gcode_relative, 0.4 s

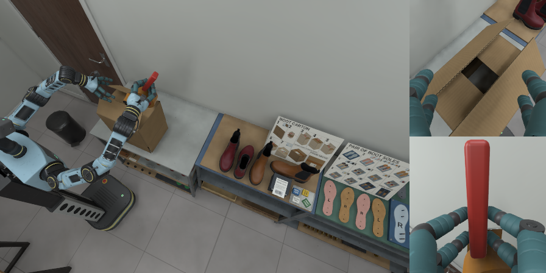R 614 -451 751, 94 33 -4, 24 -77 -59, 15, tips 18 -15 130, 19 15 131, -19 15 131, -19 -15 130. L 583 -116 510, 50 -40 -77, -61 -79 0, 110, tips 18 63 131, 19 -63 131, -19 -63 131, -19 63 131. Base. Camera 254 -1013 1482, 37 26 -89, 58 -82 0

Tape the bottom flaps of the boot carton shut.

T1 G91 G1 X-0.5 Y0.0 Z0.3 A0.0 B0.0 C0.0 S0.0
T2 G91 G1 X-0.4 Y0.0 Z0.2 A0.0 B0.0 C0.0 S109.8
M100 (base) 13.4 62.8 -3.9
